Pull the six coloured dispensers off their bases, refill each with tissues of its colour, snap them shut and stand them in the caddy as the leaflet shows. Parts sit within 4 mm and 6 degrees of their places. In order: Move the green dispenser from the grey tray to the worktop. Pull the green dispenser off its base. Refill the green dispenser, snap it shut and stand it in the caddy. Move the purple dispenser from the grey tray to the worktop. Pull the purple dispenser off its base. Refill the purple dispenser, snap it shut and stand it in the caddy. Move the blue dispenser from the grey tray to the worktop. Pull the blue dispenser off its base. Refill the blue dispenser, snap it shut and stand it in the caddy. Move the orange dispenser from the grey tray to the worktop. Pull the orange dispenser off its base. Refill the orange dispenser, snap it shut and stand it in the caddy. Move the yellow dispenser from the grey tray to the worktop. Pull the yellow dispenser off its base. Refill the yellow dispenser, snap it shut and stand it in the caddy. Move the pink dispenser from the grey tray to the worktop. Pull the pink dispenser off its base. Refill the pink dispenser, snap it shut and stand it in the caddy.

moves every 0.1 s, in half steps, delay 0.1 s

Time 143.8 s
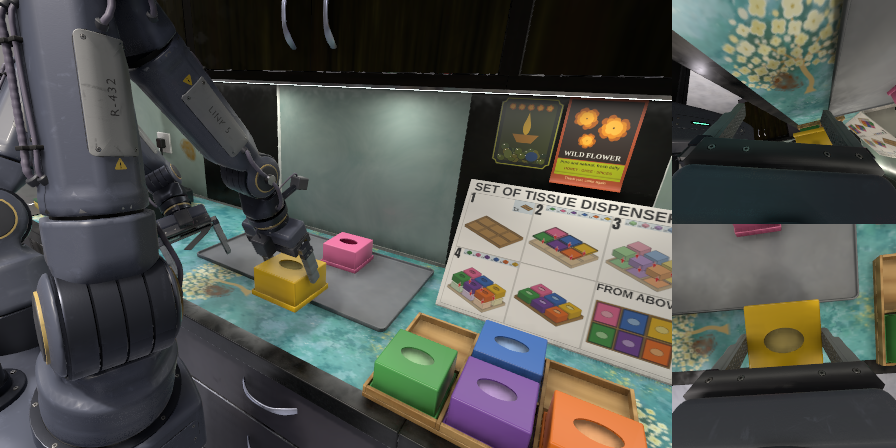C521 R484588407523591535583501444100e438476346 L428601438553570452580478556110e367492439

R609496450 L499500502472472494500
R611498451 L497500501470472493500
R608498451e569508482 L497500501470474493500
R609498450e562510486 L499498502472476494500
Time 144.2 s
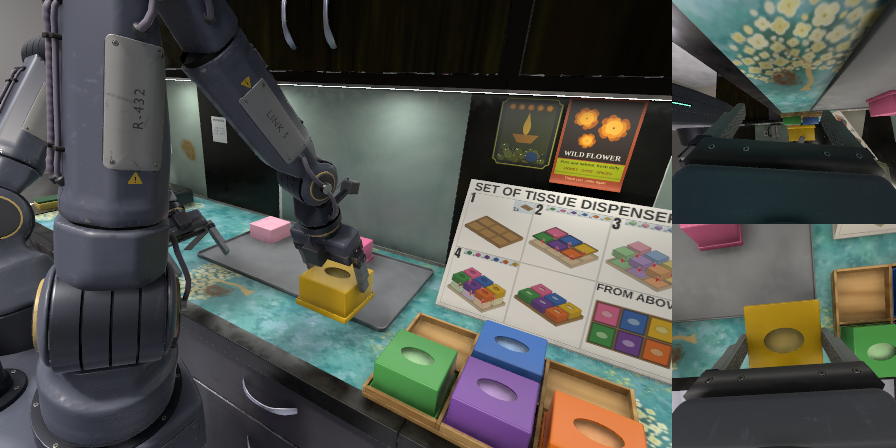C521 R506587397523591535583501444100e455475339 L428601438565557450567489574110e366496444

R605498452e559512491 L499498502478480495500
R606498451e556516496 L499498502484484496500
R606498451e553518506 L497500501489490499500
R609500450e554522513 L498500499
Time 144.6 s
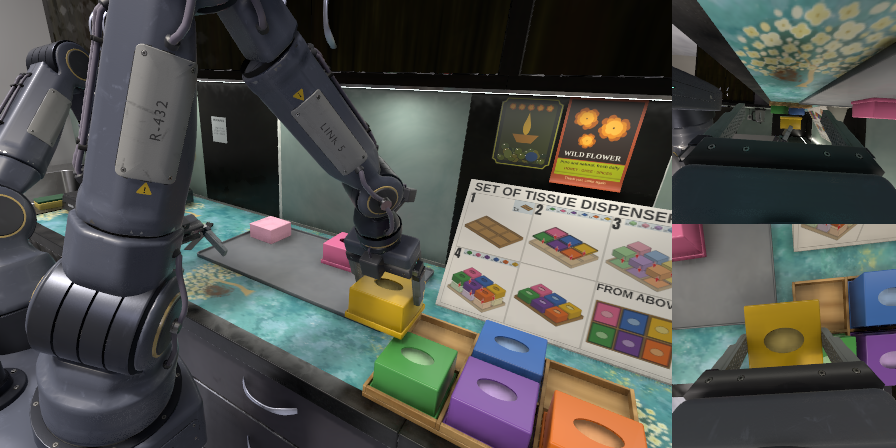C521 R528587388523591535583501444100e467478336 L428601439573547451556499583110e364500448

R608500451e553524520
R605498452e555528521
R606498451498500499500e558532522
R605498452
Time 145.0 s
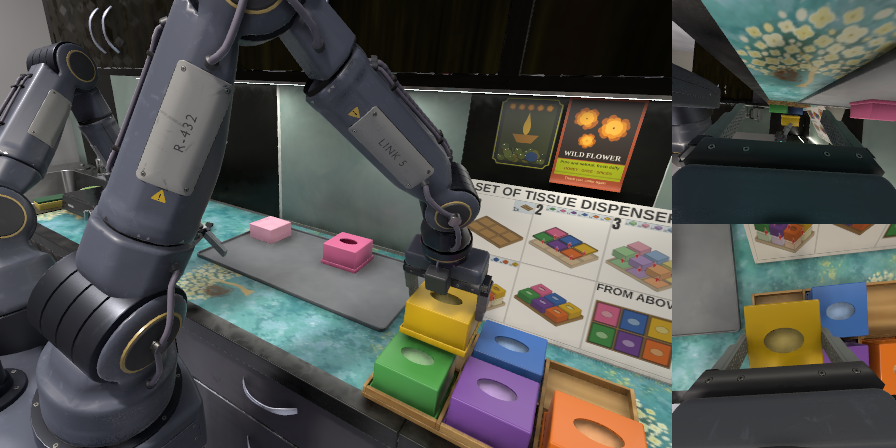C521 R550587378523591535583501444100e478482340 L428601439574547451555500583110e364501449

R608498451
R608498451
R606498451
R604498451
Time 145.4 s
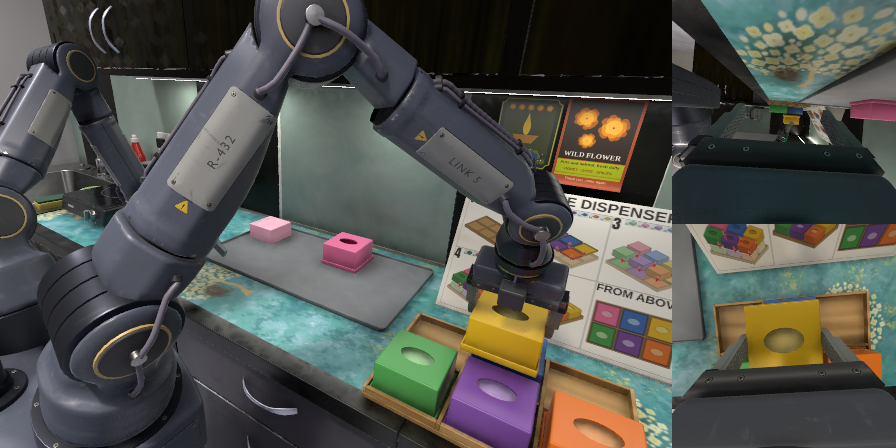C521 R573587369522591534583501445100e491491343 L428601439574547451555500583110e364500449

R603498453
R599498456
R581496464500502500500
R561496471
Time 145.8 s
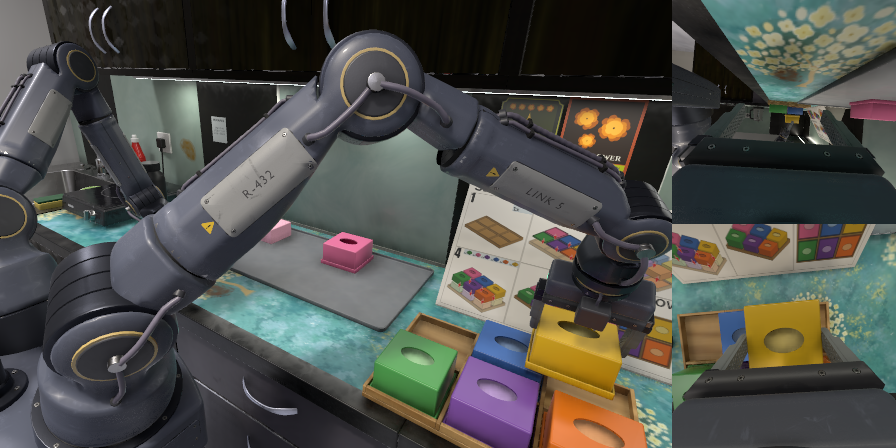C521 R594588359522591534583501444100e506504343 L428601439574547451555500583110e364500449

R536496483
hold
hold
hold
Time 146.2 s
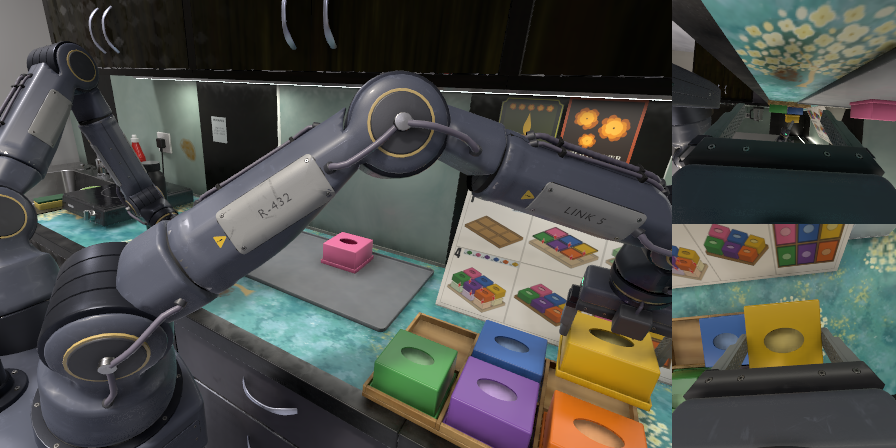C521 R601588356522591534583501444100e512512342 L428601439574547451555500583110e364500449

hold
hold
R498516499501500498500e505508507
R498538499502498496500
R497556501
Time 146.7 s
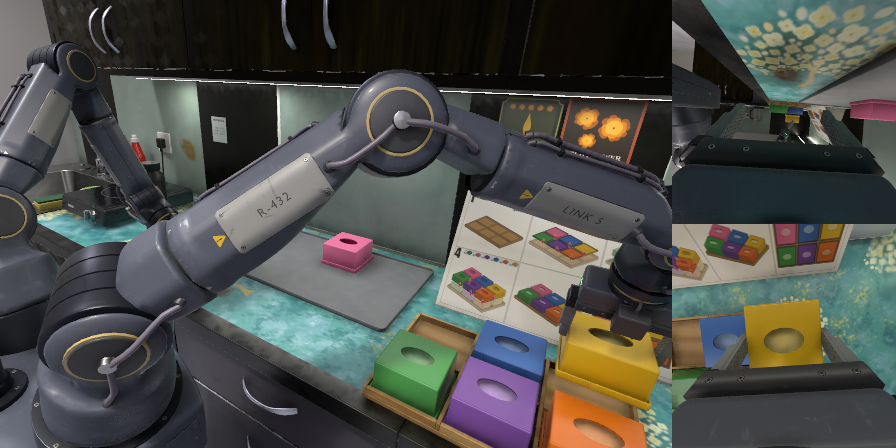C521 R600588356523591534583501444100e512512342 L428601439574547451555500583110e364500449

R498554499
R498542499
R498526499
R496516498
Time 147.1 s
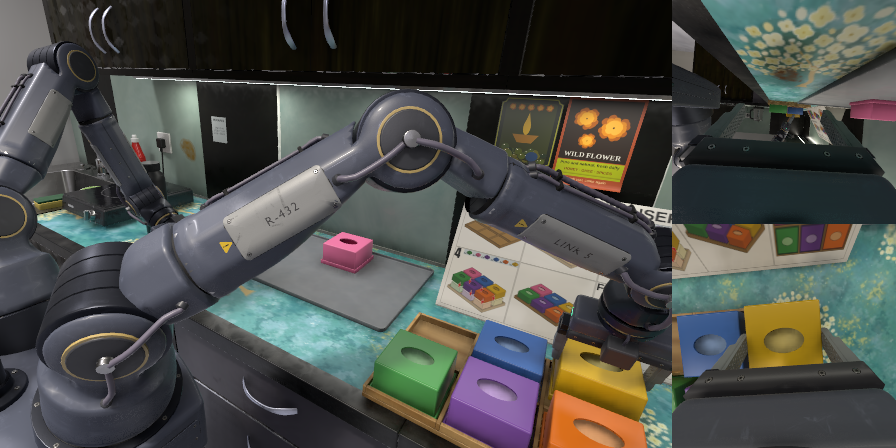C521 R601600357523591535583500445100e515516342 L428601439573547451555500583110e364500449

R496514500
R496514500
R497514501
R498508499
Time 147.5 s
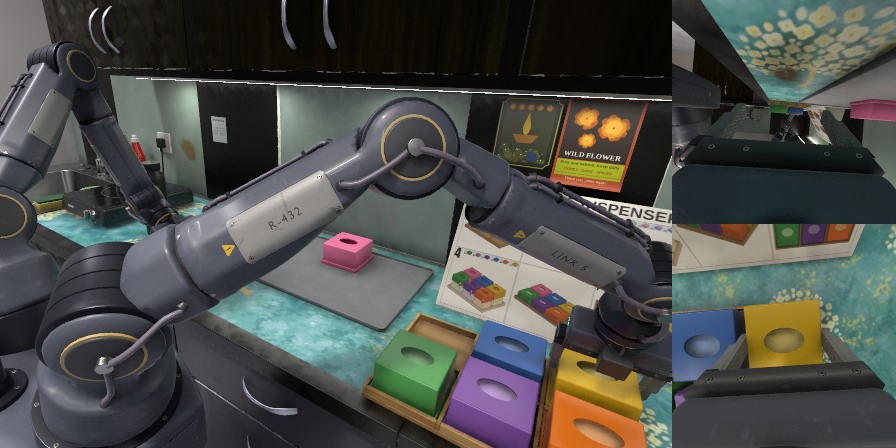C521 R600603357523591535583500445100e515518343 L428601439574547451555500583110e364500449

hold
hold
R498500499500502500510
R498500499500502500505
hold
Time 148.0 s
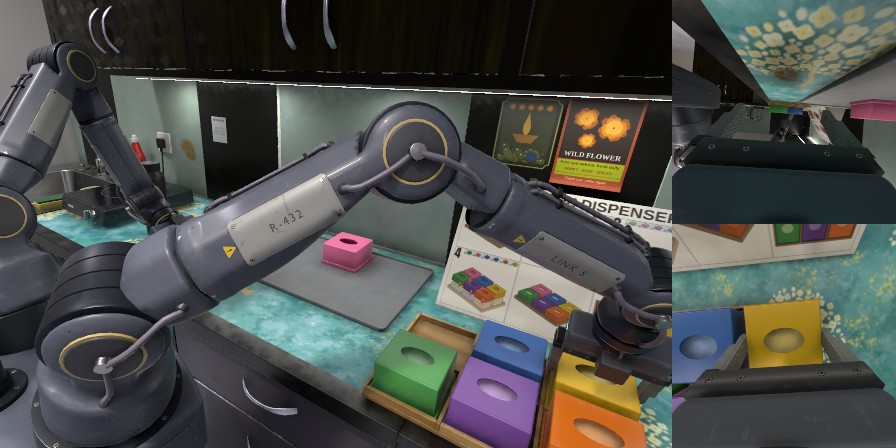C521 R600605357523591535583500444100e516518342 L428601439574547451555500583110e364500449

hold
hold
hold
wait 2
R496468500
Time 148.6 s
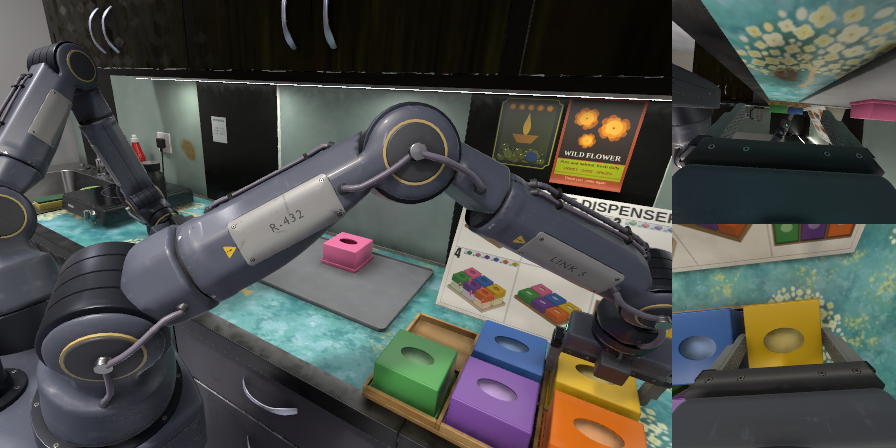C521 R601605357523591535583500444105e516519342 L428601439574547451555500583110e364500449

R490440506
R470426530498498499500
R445438556497498501505
R427460576496498503500e443438542
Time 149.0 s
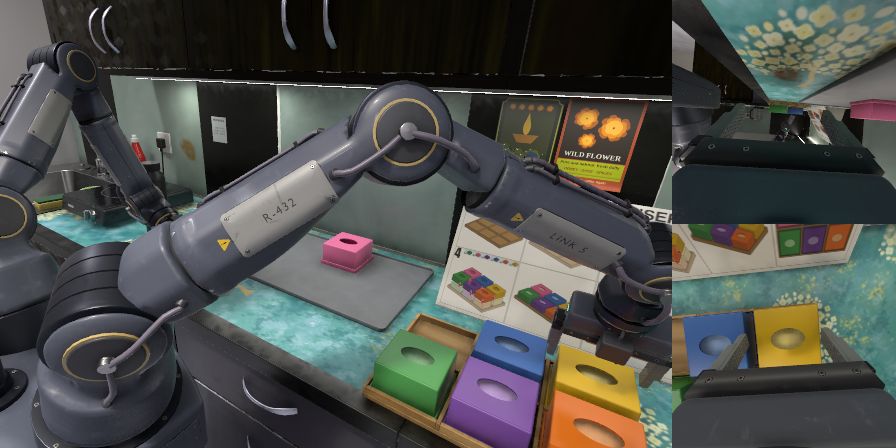C521 R598596359523591535583500444105e512512343 L428601439574547451555500583110e364500449

R419482583496500503500e444448545
R417500587e448458542
R413502589497500501500
R414504588496498503500
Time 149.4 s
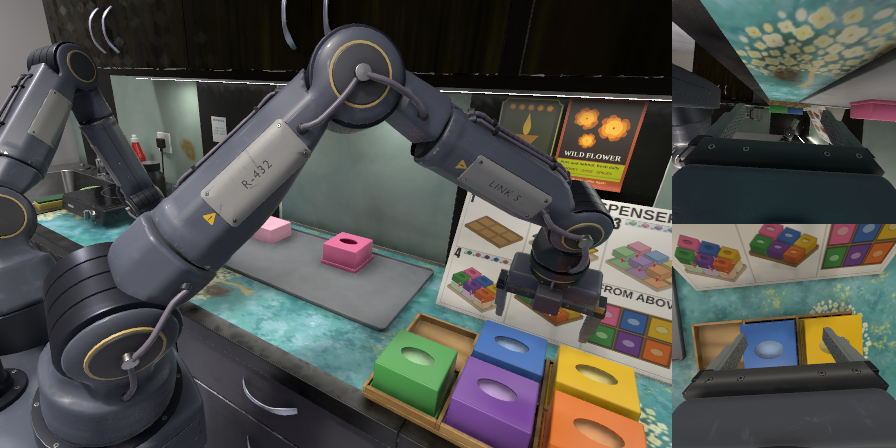C521 R583591376522592533583500444110e500501351 L428601439573547451555500583110e364501449

R416504589
R417506587
R417504587497500501500
R413504589496500503500e450488550
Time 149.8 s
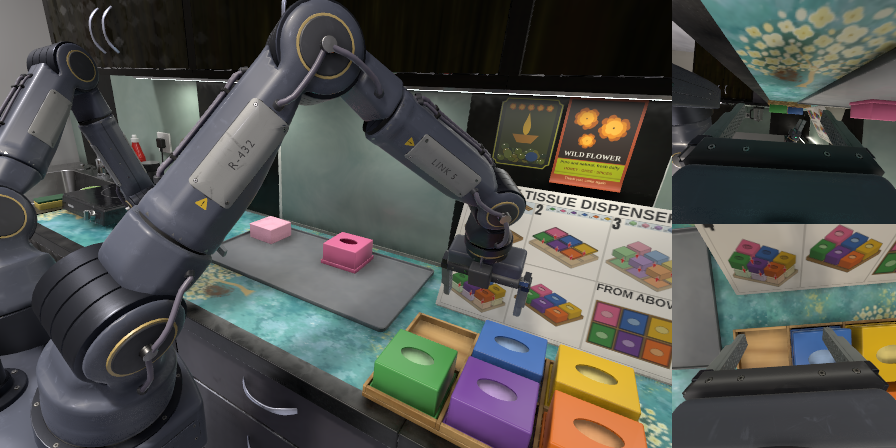C521 R566593393521592532583500445110e491495358 L428601439574547451555500583110e364500449

R417504587e451494553
R419506588499498502500e452498551
R421504587499498502500
R421504592
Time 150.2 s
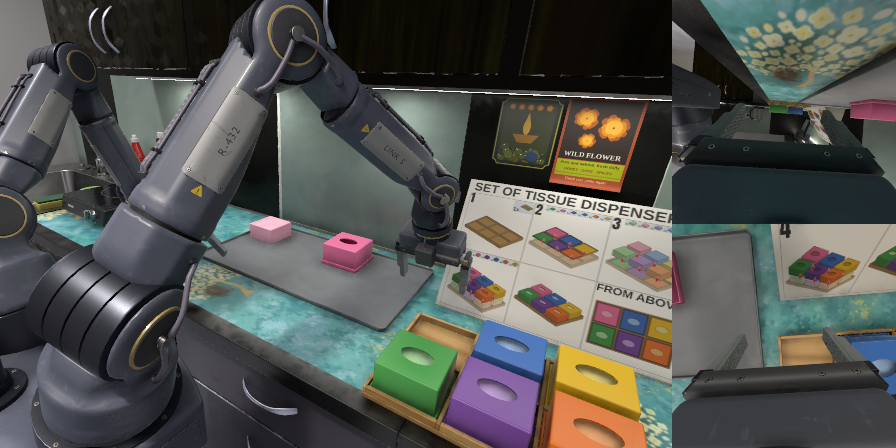C521 R549594412520593530584500445110e480492367 L428601439574547451555500583110e364500449

R425504593496500503500
R428504595
R429504598
R432502600499498502500
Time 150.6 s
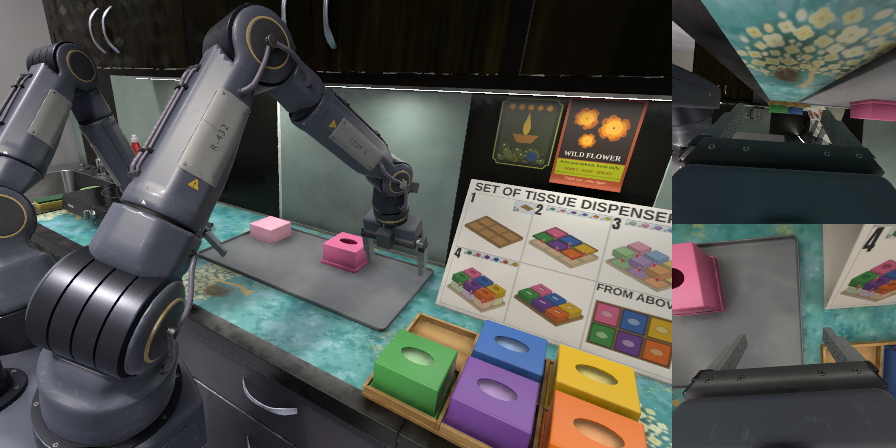C521 R534595431519594528584500445110e470495378 L427601439574547451555500583110e364500449

R439502601496498503500e455540562
R447500608e459550564
R451500608499498502500e468556560
R457498604499498502500
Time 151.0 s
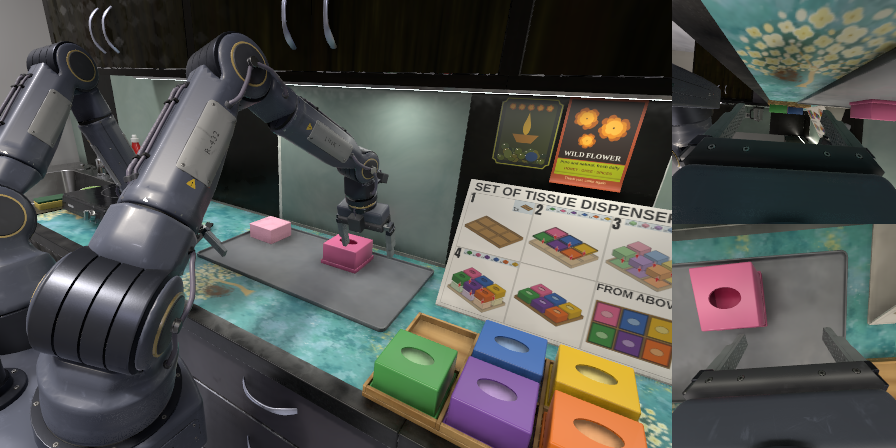C521 R521596453518595526584499446110e460502391 L427601439574547451555500583110e364500449

R464498596499500502500
R470500577499500502500
R480500555
R491498525
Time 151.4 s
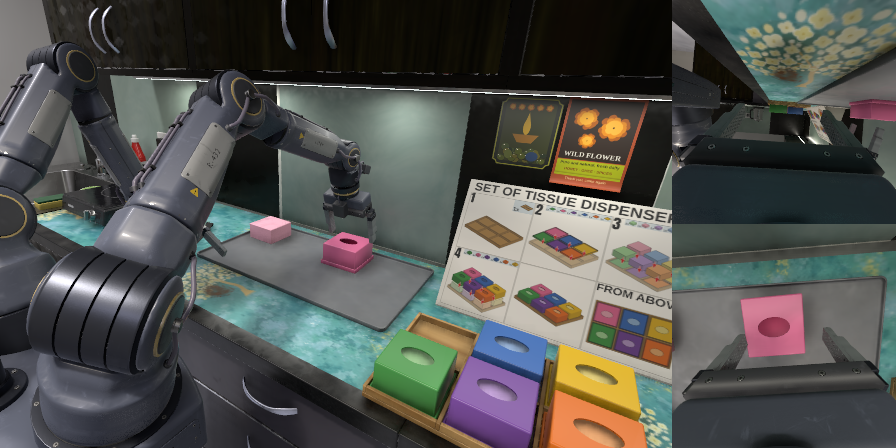C521 R513596473516595525584499446110e457514400 L427601439574547451555500583110e364500449

hold
hold
R499498497
hold
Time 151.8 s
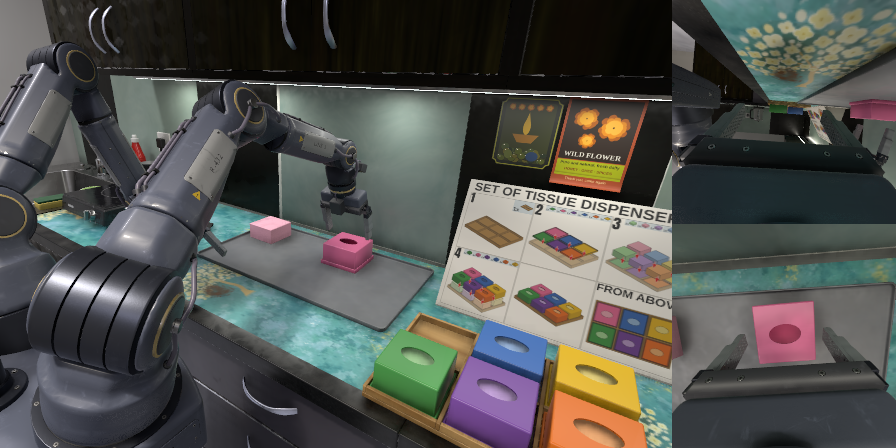C521 R512596476516595525584500446110e457516402 L427601439574547451555500583110e363500448

R501498498
R502498496
hold
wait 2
R501522498
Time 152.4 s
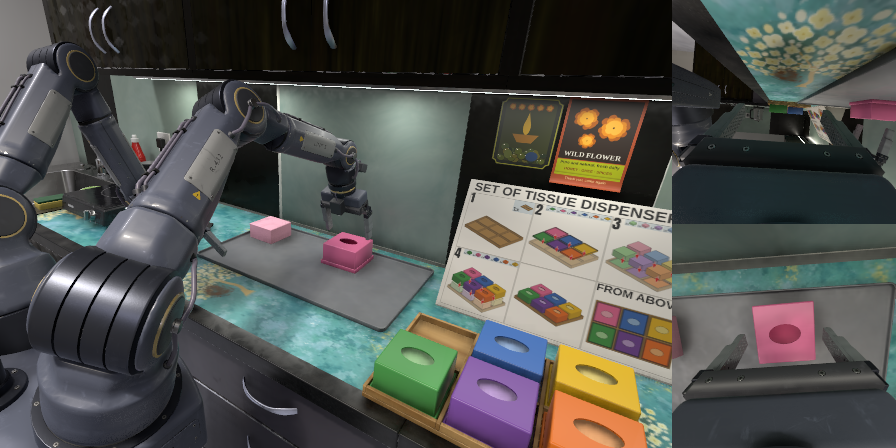C521 R512596476516595525584500446110e457516402 L427601439574547451555500583110e363500449

R502544496
R502552496
R501540498
R498522499
